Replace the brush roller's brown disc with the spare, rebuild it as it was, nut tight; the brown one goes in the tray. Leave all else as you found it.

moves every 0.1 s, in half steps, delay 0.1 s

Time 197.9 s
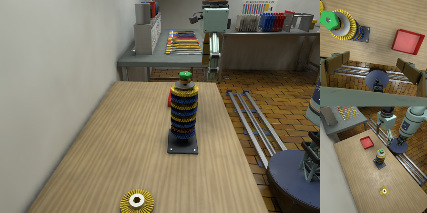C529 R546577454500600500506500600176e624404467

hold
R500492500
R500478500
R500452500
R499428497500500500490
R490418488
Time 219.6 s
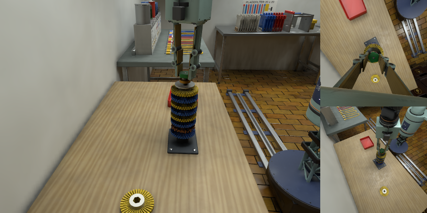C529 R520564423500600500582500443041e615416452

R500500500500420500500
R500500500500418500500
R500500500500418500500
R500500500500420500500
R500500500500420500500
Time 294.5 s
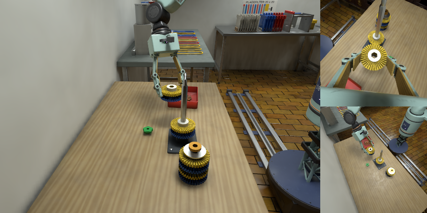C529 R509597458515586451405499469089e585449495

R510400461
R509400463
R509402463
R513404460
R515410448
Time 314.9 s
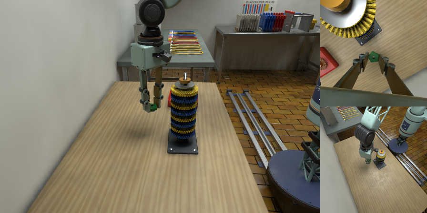C529 R489600434499600500428499431041e586452455

R524408477501464498500
R523408479501464498500
R523408479500464496500
R525408477500464496500
R525408477501464498500
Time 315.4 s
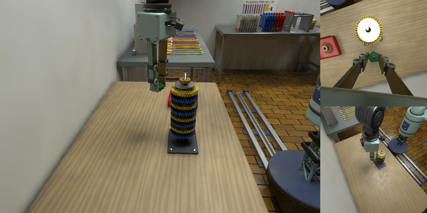C529 R496575428499600500455500411041e597436453

R527410478501464498500
R534422483501464496500
R543436488500466496500
R562460493499466497500
R575480498501466498500
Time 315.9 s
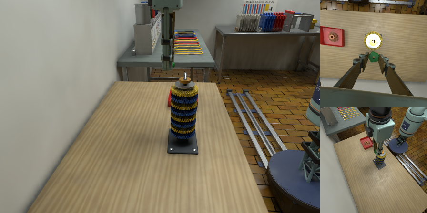C529 R506553423499600500487500401041e609422452

R568500502501474498500
R550508504501482496500
R526518503500490496500
R508520501
R499514502
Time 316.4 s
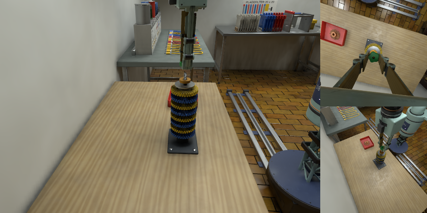C529 R520555423499600500506500400041e619412453

hold
hold
hold
R498508499
R498514499
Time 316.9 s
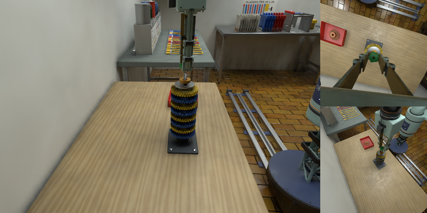C529 R520556423500600500506500400041e618413453

R498516499
R500510500
hold
R502502501
hold
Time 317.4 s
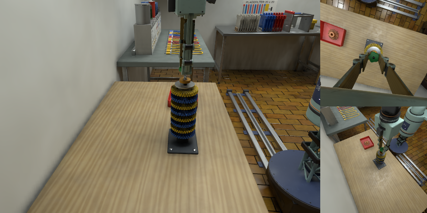C529 R519559423500600500506500400041e617414452

R500500500
R500502500
R500508500
R500516500
R500520500
R500518500500506500500
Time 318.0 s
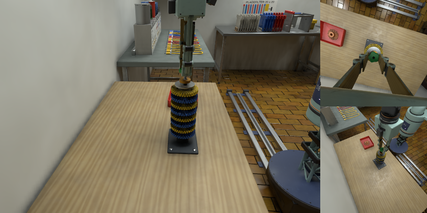C529 R519561423500600500506500400041e616415452

R500510500499534502500
R500504500499566502500
R500506500500580500500
R500504500500582500500
R500504500500582500500
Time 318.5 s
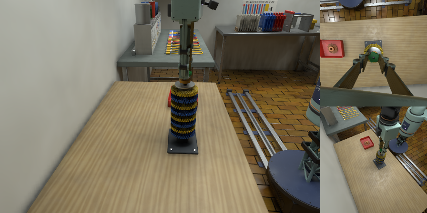C529 R519563423500600500466500406041e615415452

R500504500500582500500
R499504497500582500500
R499504497500582500500
R499504497500582500500
R498504499500582500500
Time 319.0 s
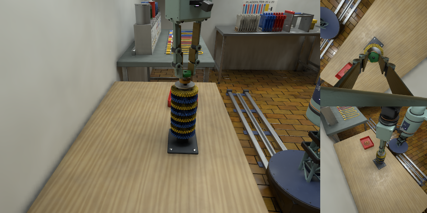C529 R520563423500600500407500464041e615415452

R498504499500582500500
R498504499500582500500
R499504497499582502500
R499504497499582502500
R499504497500582500500
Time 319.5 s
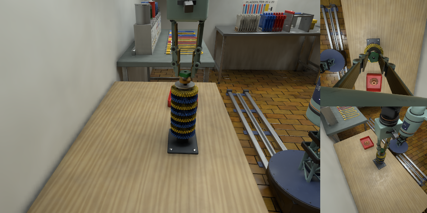C529 R520563423500600500405500532041e615415452

R498504499499582502500
R498504499499582502500
R498504499500582500500
R498504499499582502500
R498504499499582502500
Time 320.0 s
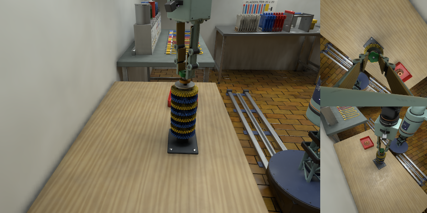C529 R520563423500600500462500592041e615415452

R498504499500582500500
R498504499500582500500
R498504499499582502500
R498504499499582502500
R498504499500582500500
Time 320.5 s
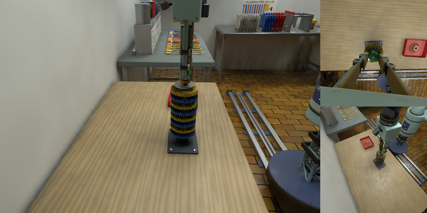C529 R520563423500600500530500595041e615415452

R498504499500582500500
R498504499499584502500
R497504501499582502500
R497504501500582500500
R497504501499582502500
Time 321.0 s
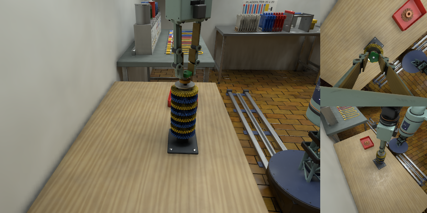C529 R520563423500600500588500547041e615415452

R500504500499582502500
R500504500500582500500
R500504500499582502500
R499504502499582502500
R499504502500582500500
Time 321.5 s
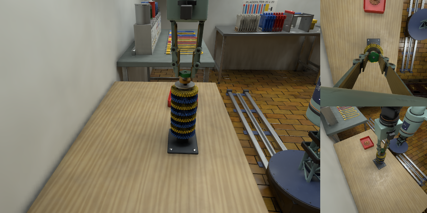C529 R520563423500600500593500464041e615415452

R500504500500582500500
R500504500499580502500
R500504500499568502500
R500504500500538500500
hold
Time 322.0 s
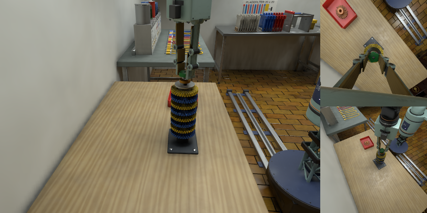C529 R519563423500600500552500415041e615415452

hold
R500504500500500500517
hold
hold
hold
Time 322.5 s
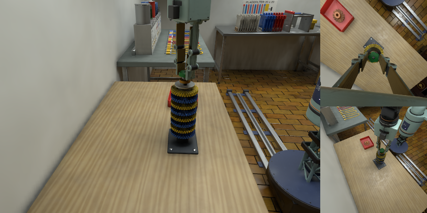C529 R519564423500600500548500412054e615416452

R502498501500496500500
R500500500500472500500
R500500500500440500500
R500500500500422500500
R500500500500418500500
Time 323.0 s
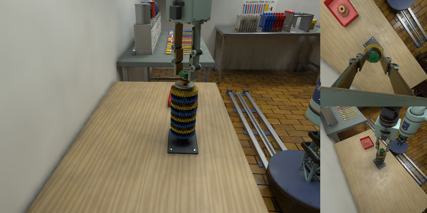C529 R519564423500600500572500430058e615416452

R500500500500420500500
R500500500500420500500
R500500500500420500500
R500500500500418500500
R500500500500420500500
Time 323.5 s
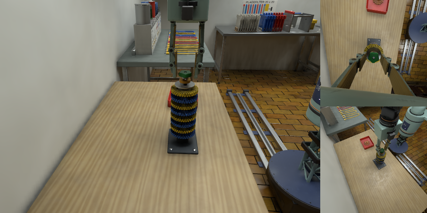C529 R519564423500600500600500493058e615416452

R500498500500420500500
R500498500500420500500
R500500500500418500500
R500502500500418500500
R500500500500420500500
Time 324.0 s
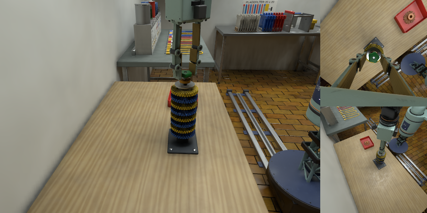C529 R519563423500600500571500571058e615415452

R500500500500420500500
R500500500500420500500
R500500500500420500500
R500500500502420501500
R500500500502420501500
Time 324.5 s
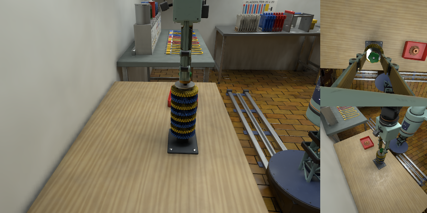C529 R519564423500600500509500600058e615415452

R500500500500418500500
R499500502500418500500
R500500500500420500500
R501500498500420500500
R500500500500420500500
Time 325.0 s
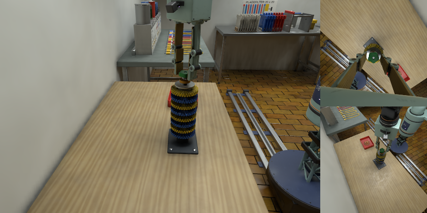C529 R519563423500600500437500577058e615415452

R500498500500420500500
R500500500500420500500
R500500500500420500500
R500500500500420500500
R500500500502418501500
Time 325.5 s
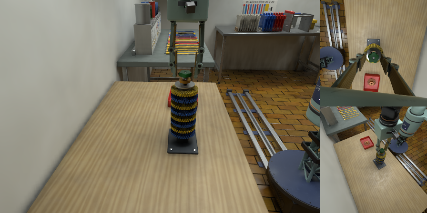C529 R519563423500600500400500503058e615415452

R500500500502418501500
R500500500500420500500
R499500502500420500500
R500500500500420500500
R500500500500420500500
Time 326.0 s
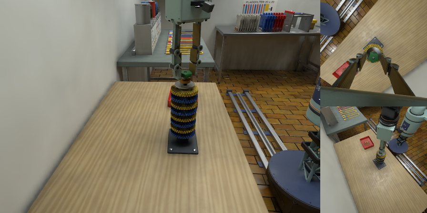C529 R519563423500600500422500438058e615415452

R500500500500420500500
R500500500500428500500
R500500500500438500500
R500500500500460500500
hold
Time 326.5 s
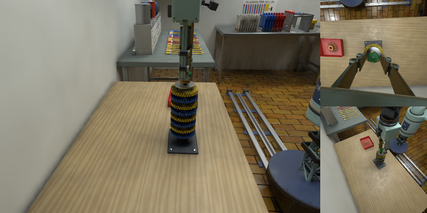C529 R519563423500600500481500402058e615415452

hold
R500500500500502500469
hold
hold
hold
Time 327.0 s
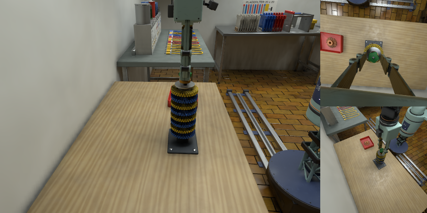C529 R519563423500600500487500401058e615415452

hold
hold
hold
R500500500500524500500
R500500500500558500500
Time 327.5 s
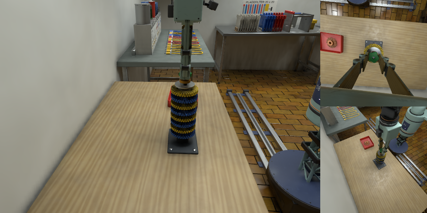C529 R519563423500600500487500401041e615415452

R500500500500576500500
R501500498500580500500
R501500498500580500500
R501500498500582500500
R500500500500582500500
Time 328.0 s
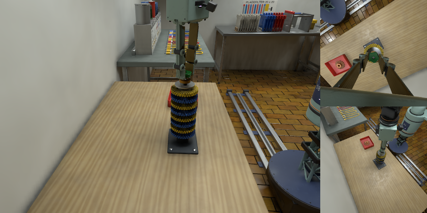C529 R519563423500600500428500430041e615415452

R500500500500580500500
R501500498500580500500
R501500498500582500500
R501500498500582500500
R498500499500580500500
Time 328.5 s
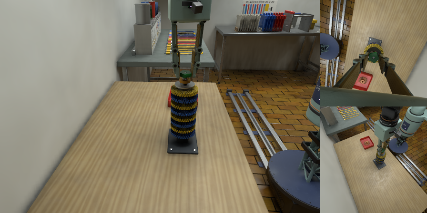C529 R520563423500600501400500509041e615415452

R498500499500580500500
R499500497499580502500
R499500497499580502500
R498500499500582500500
R498500499499582502500
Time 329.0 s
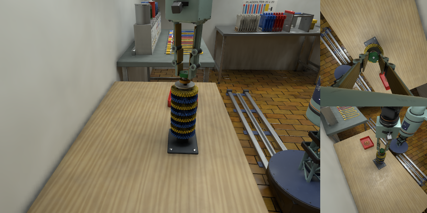C529 R520563423500600501435500576041e615416452

R498500499499580502500
R498500499500580500500
R498500499499582502500
R498500499499582502500
R498500499500580500500
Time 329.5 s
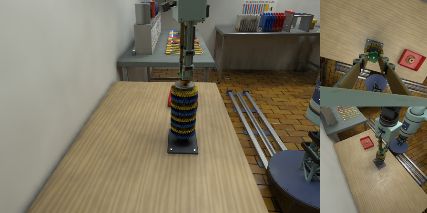C529 R520564423500600500499500600041e615415452

R498500499499580502500
R498500499499580502500
R498500499500582500500
R498500499499582502500
R498500499499580502500
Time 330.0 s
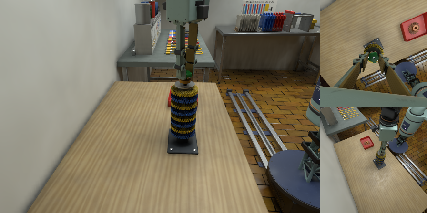C529 R520564423500600500569500572041e615416452

R500500500500580500500
R500500500499582502500
R500500500499580502500
R500500500500580500500
R500500500500582500500
